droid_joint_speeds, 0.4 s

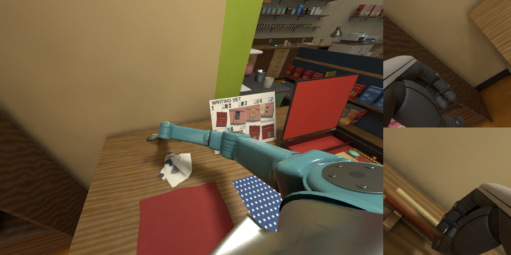R joints 61 26 -62 69 7 -66 74, 681 -258 860, 23 -11 -97, 87 -42 26, 7, tips 16 36 124, 21 59 125, 5 58 125. L joints 44 94 -41 132 66 -55 41, 415 359 1005, 1 0 -100, -99 13 -1, 23, tips 15 -28 124, 21 -66 125, 4 -66 125. Torso joints 309. Base. Head -36 39. Camera 137 -50 1376, 63 -45 -63, -58 -81 0

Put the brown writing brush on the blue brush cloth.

[-0.05, 0.10, 0.02, 0.24, 0.00, -0.12, 0.02, 1.00, 0.000, 0.000, 0.000, 0.000, 0.000, 0.000, 0.000, 0.000, 0.000, 0.00, 0.00, 0.00, 0.01, 0.00, 0.00, 0.00, 0.76, 0.000, 0.000, 0.000, 0.000, 0.000, 0.000, 0.000, 0.000, 0.000, 0.000, 0.000, 0.000, 0.000, 0.00, 0.00]
